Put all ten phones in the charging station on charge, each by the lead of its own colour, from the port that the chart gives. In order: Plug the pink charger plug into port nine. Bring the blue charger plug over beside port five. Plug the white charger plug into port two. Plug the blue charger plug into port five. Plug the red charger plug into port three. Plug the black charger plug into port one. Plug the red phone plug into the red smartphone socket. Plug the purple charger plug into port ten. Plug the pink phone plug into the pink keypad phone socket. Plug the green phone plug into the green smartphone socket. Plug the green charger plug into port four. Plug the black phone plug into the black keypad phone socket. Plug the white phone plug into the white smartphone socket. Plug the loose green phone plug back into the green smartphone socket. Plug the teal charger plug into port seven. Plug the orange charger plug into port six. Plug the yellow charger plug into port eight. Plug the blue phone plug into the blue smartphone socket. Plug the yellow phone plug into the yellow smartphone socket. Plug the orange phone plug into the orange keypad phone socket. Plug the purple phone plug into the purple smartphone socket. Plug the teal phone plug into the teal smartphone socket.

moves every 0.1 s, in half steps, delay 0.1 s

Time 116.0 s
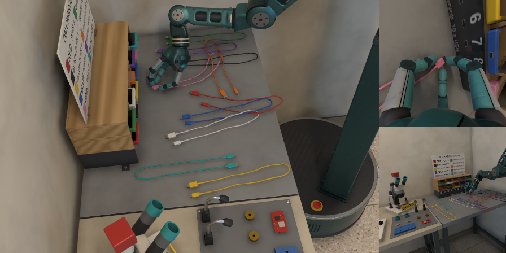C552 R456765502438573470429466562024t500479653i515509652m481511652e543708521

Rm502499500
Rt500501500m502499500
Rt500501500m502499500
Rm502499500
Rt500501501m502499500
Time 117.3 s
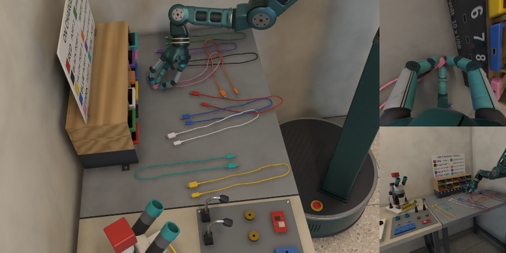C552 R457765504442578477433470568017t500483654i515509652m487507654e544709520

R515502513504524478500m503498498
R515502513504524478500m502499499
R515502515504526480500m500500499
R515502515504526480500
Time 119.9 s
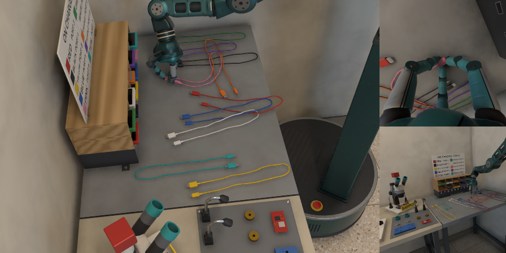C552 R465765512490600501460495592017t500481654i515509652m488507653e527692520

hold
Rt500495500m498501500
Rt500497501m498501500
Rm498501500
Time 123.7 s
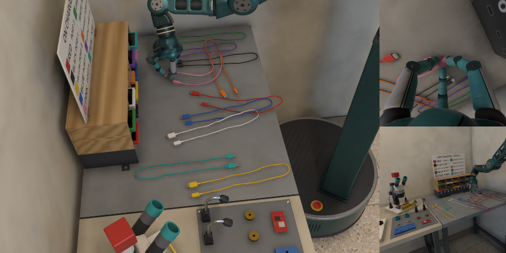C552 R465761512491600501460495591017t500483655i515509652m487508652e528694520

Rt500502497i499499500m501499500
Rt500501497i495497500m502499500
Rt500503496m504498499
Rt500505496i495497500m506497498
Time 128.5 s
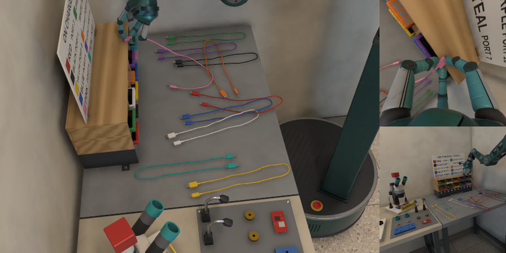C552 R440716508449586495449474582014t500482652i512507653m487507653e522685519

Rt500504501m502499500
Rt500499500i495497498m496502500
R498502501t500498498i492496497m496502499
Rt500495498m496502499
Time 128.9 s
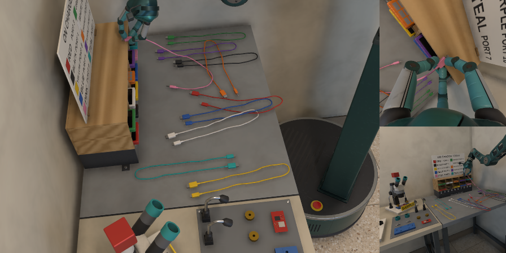C552 R440716508448586495449474582016t500481654i511506653m485509653e522685519

Rt500495498i492495496
Rt500499499m500500501
Rt500502500i495497496m501499500
Rt500503501i497498498
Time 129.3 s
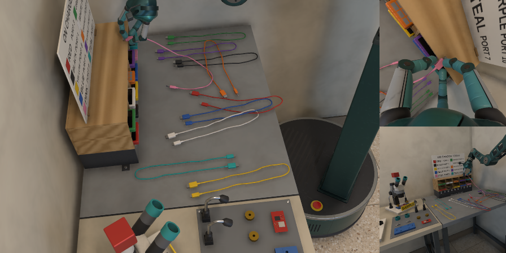C552 R439716508448585495449474582017t500478651i506503651m482510653e522684519

Rt500502501i501501500
Ri505503502
Rt500503500i508504504
Rt500504500i508505504
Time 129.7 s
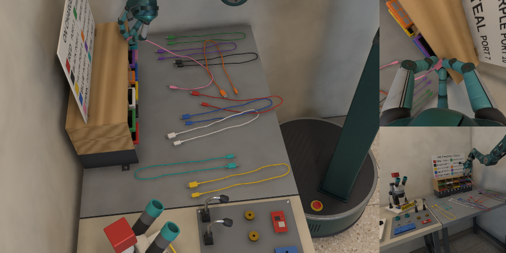C552 R439716508448586495449474582015t500480653i507504651m483510653e522684519

hold
Rt500499500i502501502
Rt500502500i496498500m503498500
Rt500503499i494496498m505497499
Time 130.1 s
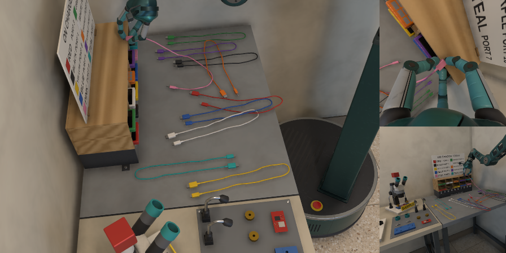C552 R439716508449586495449474582019t500482653i514508655m483510653e522685519

Rt500502500i493496497m505497500
Rt500503499m506497499
Rt500504499m507496498
Rt500505499m507496497
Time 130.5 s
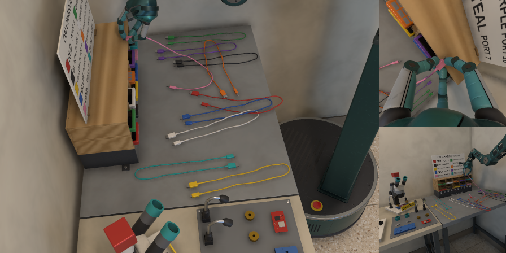C552 R439716508448586495449474582015t500483653i511506654m485508654e522684519

Rt500505498
Rt500506497m505497497
hold
hold
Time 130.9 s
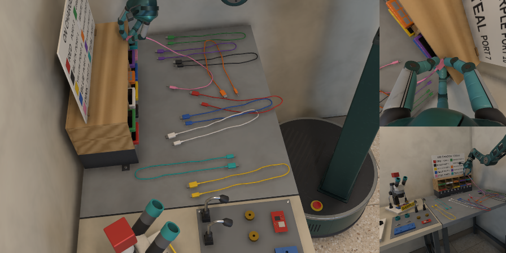C552 R439716508448586495449474582013t500484653i510506654m485508653e522684519

hold
hold
hold
hold
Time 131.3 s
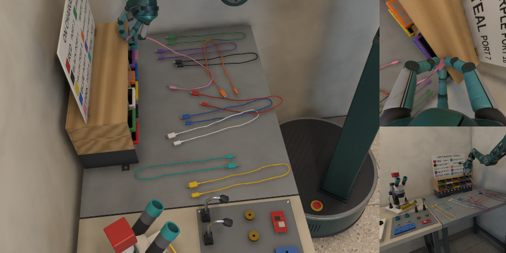C552 R439716508448586495449474582013t500484653i510506654m485508653e522684519

hold
hold
hold
hold
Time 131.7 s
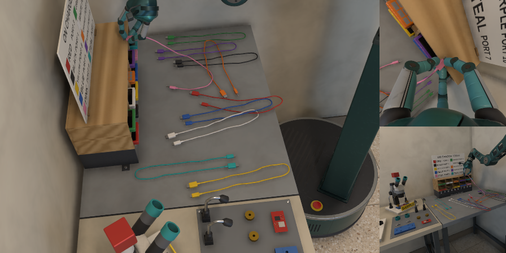C552 R439716508448586495449474582013t500484653i510506654m485508653e522684519

hold
hold
hold
Rt500500499m504498499
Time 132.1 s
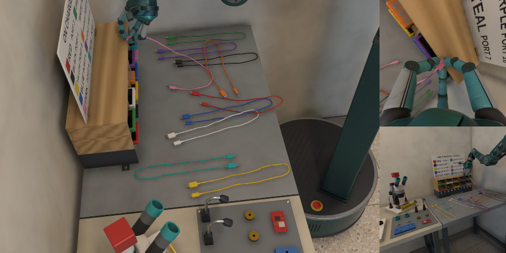C552 R439716508448586495449474582013t500484653i510506654m485508653e522684519

Rm507496498
Rt500501499m508496497
Rt500503500m509495496
Rt500505499
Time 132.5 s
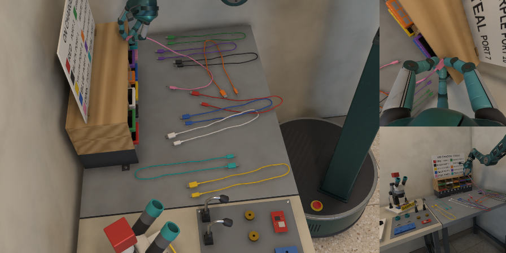C552 R439716508448586495449474582013t500482653i510506654m486508654e522684519

Rt500507499
hold
hold
Rt500501498m503498498
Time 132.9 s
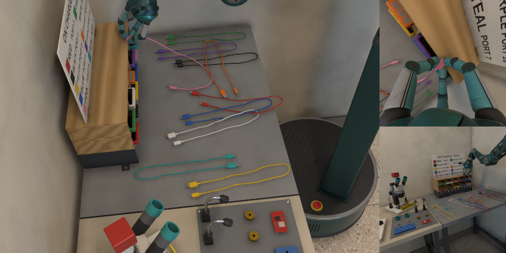C552 R440716508448586495449474582013t500483654i510506654m486508654e522685519

Rt500501497
Rt500500497m504498497
Rt500503497m506497497
Rt500504498m507496496
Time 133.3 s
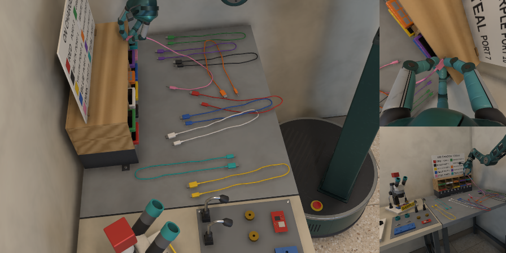C552 R439716508448586495449474582013t500482651i509505653m486508653e522684519

Rt500506499m506497499
Rt500506500m504498500
Rt500505501
Rt500505501m504497500
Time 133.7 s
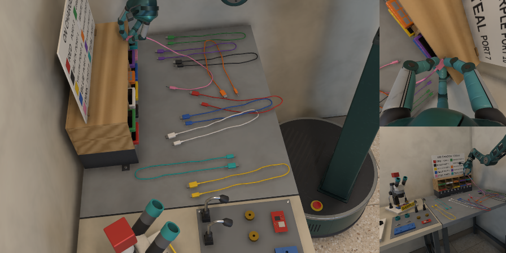C552 R440716508448586495449474582013t500483653i509505653m486508654e522685519

Rt500506500
Rt500506498m506497499
hold
hold
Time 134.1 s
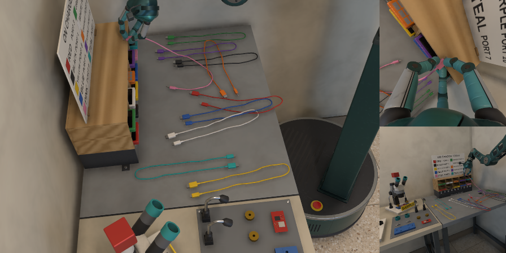C552 R440716508449586495449474582012t500484655i509505653m485508656e522685519

hold
hold
Rt500497498m509495496
Rt500496498
Rt500496498
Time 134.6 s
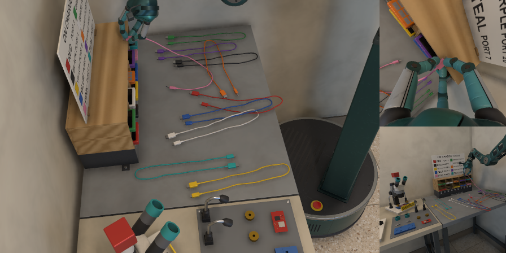C552 R440716508449586495449474582012t500482654i509505653m487508656e522684519

Rt500501497
Rt500506497m506496497
Rt500509498i499499500m505496497
hold
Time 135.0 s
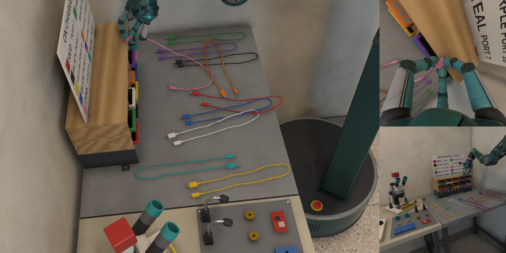C552 R440716508448586495449474582012t500481652i509505653m488507655e522684519

Rt500505501
Rt500506501
hold
Rt500509498
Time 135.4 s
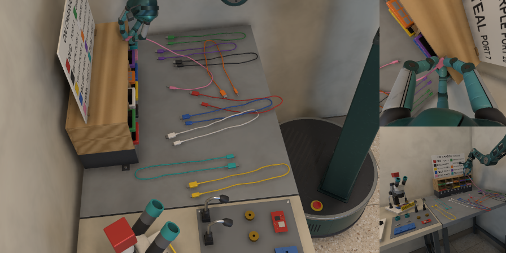C552 R440716508448586495449474582012t500481655i509505653m488507655e522685519

Rt500511495
Rt500512492i498499499
Rt500510492m508496496
Rt500510492m508496496
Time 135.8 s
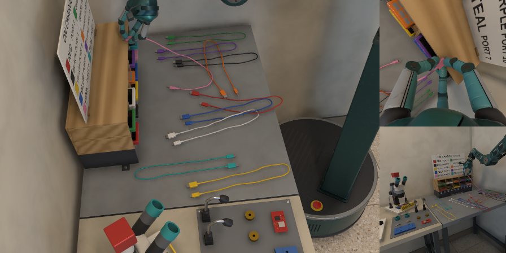C552 R440716508448586495449474582011t500483653i509505653m487507655e522684519

Rt500511491i498499499
Rt500512493
Rt500513495
hold
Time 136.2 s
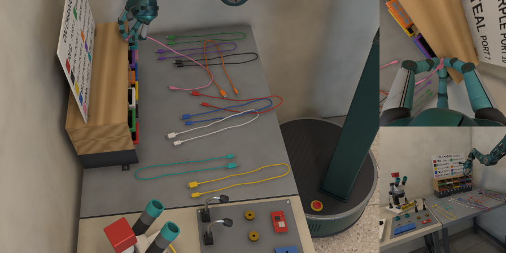C552 R439716508448585495449474582011t500484650i509505653m487508655e522684519

hold
hold
hold
hold
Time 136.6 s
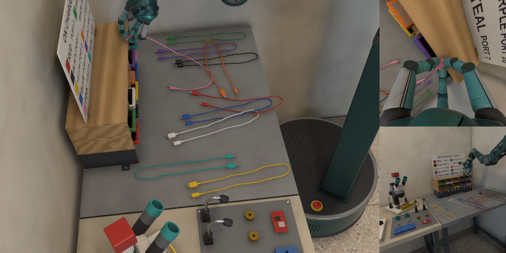C552 R439716508448585495449474582011t500484652i509505653m487508655e522685519

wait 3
Rt500500501m505497497
Rt500500502m513492492
Rt500501502
Rt500505500
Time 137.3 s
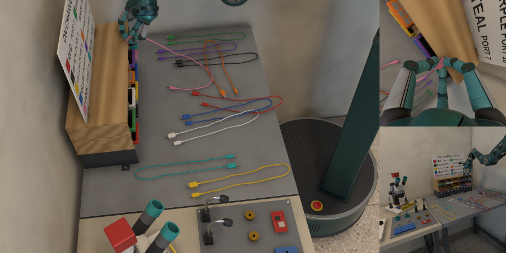C552 R439716508448586495449474582012t500481654i509505653m488507654e522685519

Rt500507498m511493494
Rt500510495
Rt500512492
hold
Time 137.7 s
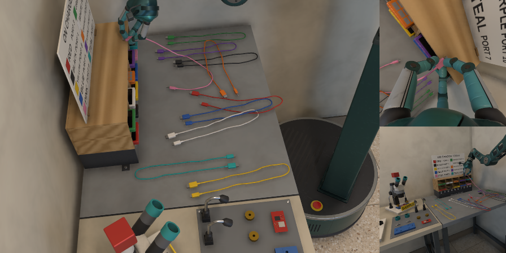C552 R439716508448586495449474582011t500482654i509505653m488507654e522685519

hold
hold
hold
Rt500503500m510494495
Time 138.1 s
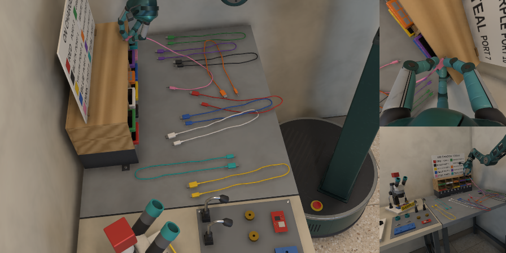C552 R439716508448586495449474582011t500482652i508505653m488507654e522684519

Rt500504500
Rt500506499
Rt500509497m509495495
Rt500512496
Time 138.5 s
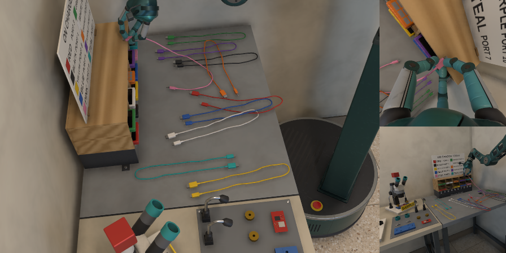C552 R439716508448586495449474582011t500482654i509505653m488507654e522685519

Rt500513494
hold
hold
Rt500501498
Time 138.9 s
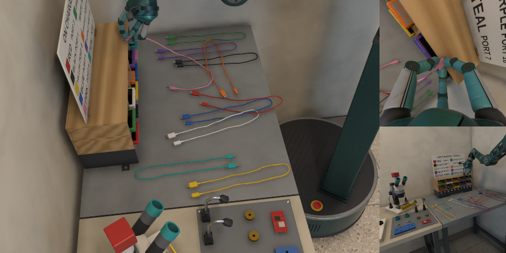C552 R439716508448586495449474582011t500483654i509505653m487507654e522685519

Rt500502497
Rt500504496
Rt500507496
Rt500510497
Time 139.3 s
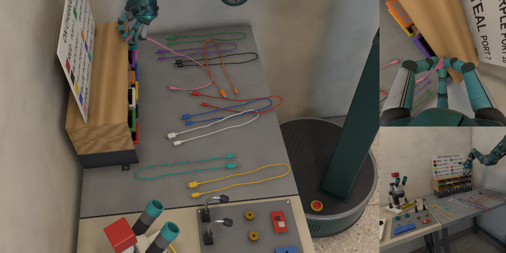C552 R439716508448585495449474582011t500481652i508505653m488507653e522684519

R502500501t500511497
R501494502
R507490504499500502500
R520490504500500506500t500502499
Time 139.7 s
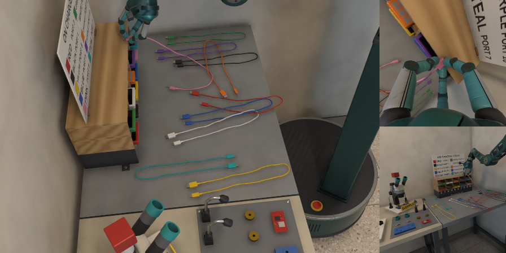C552 R440715508448585495449474582011t500483653i508505653m488507654e522685520

R530498504500500516500t500503498
R532508503498500531500t500505498
R531522502496500545500t500509497
R525538501492500556500t500512496
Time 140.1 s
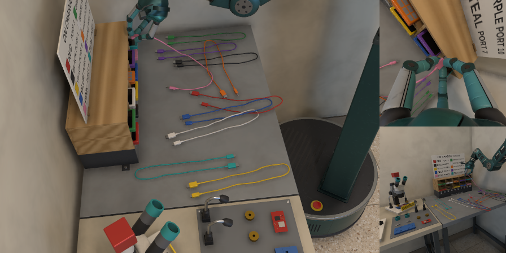C552 R446716509432573494456465583011t500481653i508505653m488507653e534700520

R516548502493498562500t500514494
R508548502494500565500
R496536499495500555500
R477520500498500529500
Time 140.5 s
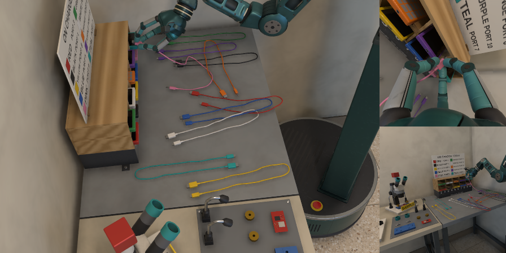C552 R447724509408537491473454584011t500484653i508505653m487508654e557717519

R467506499500500508500
R474498497
R488496499
R490492499t500500499
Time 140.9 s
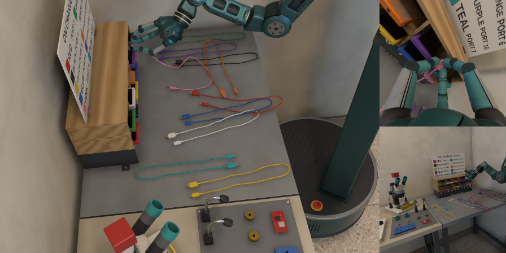C552 R443725509406534491475453585010t500484653i507504652m486508654e555716519

R492488500t500501499
R496484499
R500484500t500506498i501501501m508495496
R502486501t500510497m508495496
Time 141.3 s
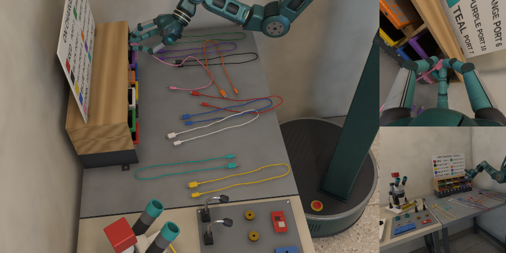C552 R443722508406534491475453584011t500480653i507504652m488507653e555716519

R502484501t500513495i499500500m509495495
R502482501
R499486502t500503499
Rt500504498
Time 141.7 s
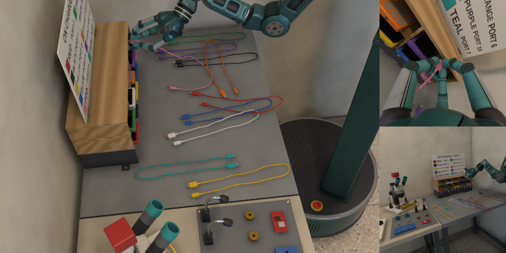C552 R444719508406534491475453584010t500483653i507504652m487507653e554715519

R502498501
R506502500t500508496
R506506500t500511495
Rt500513494
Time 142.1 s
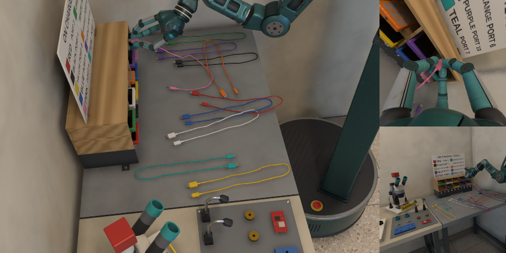C552 R445720509406533491475453584010t500482653i506504652m488507653e555716519

hold
hold
R506502502
R529506508501502502500
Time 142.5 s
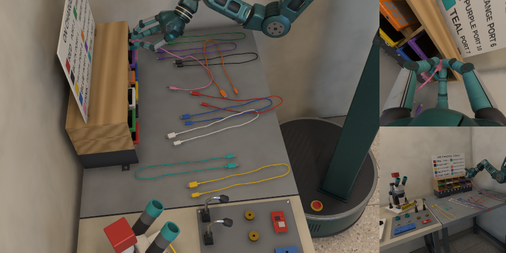C552 R445720509406534491475453584009t500484652i506504652m487508654e555716519

R550516516501504504500
R542542528501504504500
R519568536500504500500
R503592528501502496500
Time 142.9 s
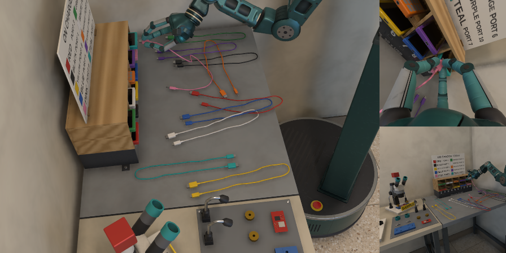C552 R453728514405532494478452585009t500484652i506504652m487508654e565720519

R498604514502498494500
R497606503500496492500
R494600500501498490500
R482580497501498490500
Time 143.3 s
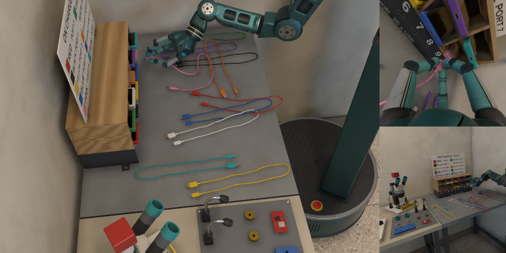C552 R452750516407537492474453584009t500484652i506504652m487508654e565720520

R474556497498498491500
R480530498
hold
R500500500501500498500
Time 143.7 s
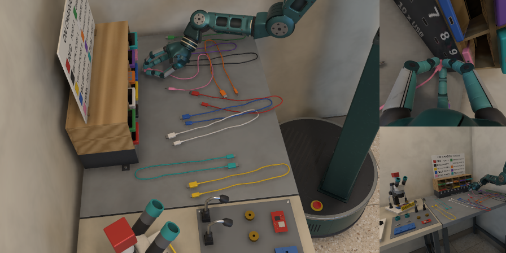C552 R448758516409540491472454584009t500484652i506504652m487508654e559718521

hold
hold
R500500500t500500501i505503500
hold
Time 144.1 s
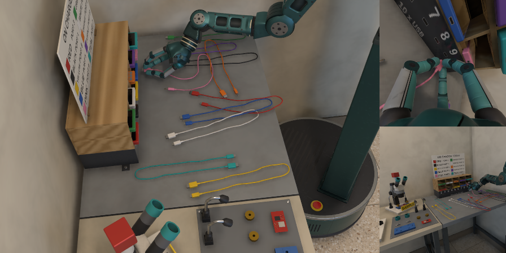C552 R448758515409541491471454584012t500482654i508505652m488507653e559718521

Rt500502500
Rt500506498
Rt500511495
Rt500514493
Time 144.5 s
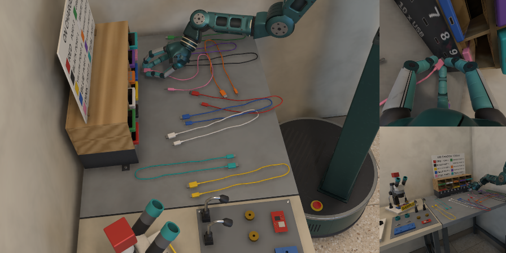C552 R448758515409541491471454584013t500480654i511507652m490506652e559718521

hold
Rt500504498
Rt500504498
Rt500506498i501500500
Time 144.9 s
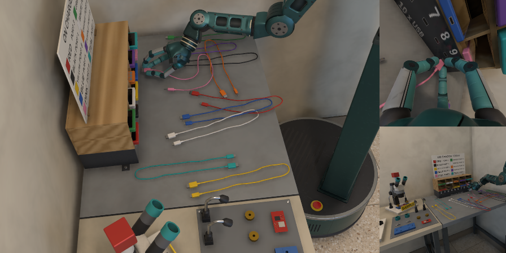C552 R448758515409541491471454584014t500481653i511507652m488507653e559718521

Rt500509497
Rt500512496
Rt500514495
hold
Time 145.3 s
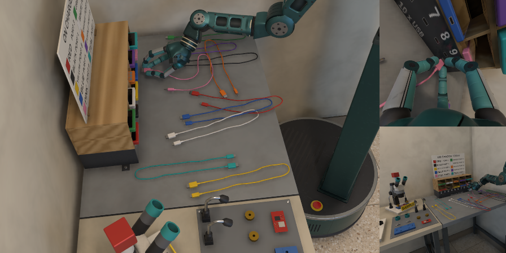C552 R448758515409541491471454584014t500483653i512507652m488507653e559718521

hold
hold
hold
hold
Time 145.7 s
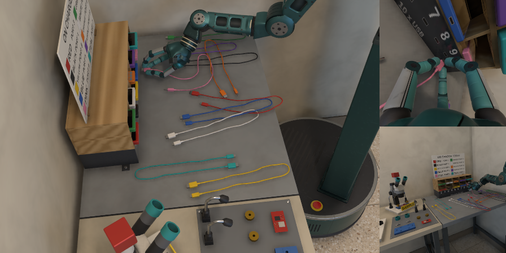C552 R448758515409541491471454584014t500485653i512507652m486508654e559718521

Rt500499499
hold
Rt500499498
Rt500505496
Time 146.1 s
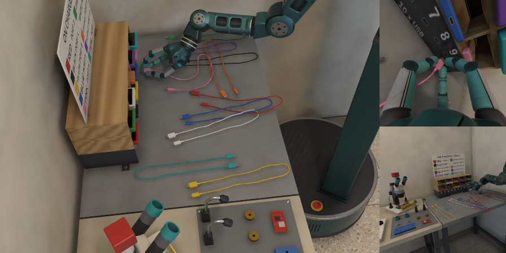C552 R448758515409541491471454584014t500479654i512507652m490506652e559718521

Rt500510495
Rt500515495m508496496
hold
hold
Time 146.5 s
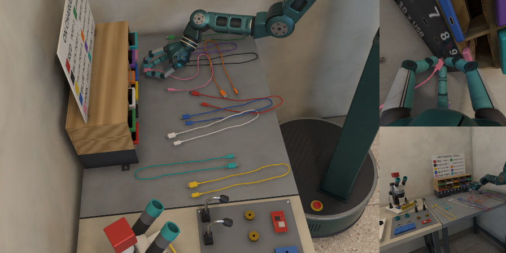C552 R448758515409541491471454584013t500482653i512507652m489507653e559718521

Rt500503500
Rt500504499
Rt500506498
Rt500511496
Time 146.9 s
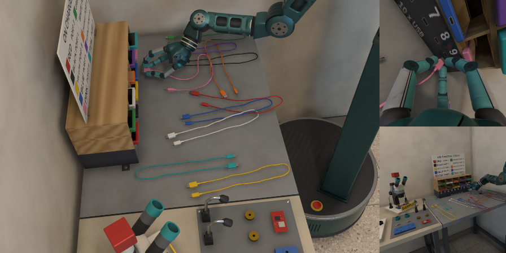C552 R448758515409541491471454584014t500480654i512507652m489506653e559718521

Rt500514494
Rt500516492
Rt500514491i495497500
Rt500513490
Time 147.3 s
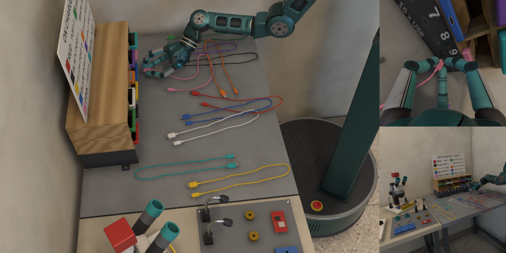C552 R448758515409541491471454584013t500484652i511506652m487508654e559718521

Rt500510492
Rt500507495
Rt500504499
Rt500501503
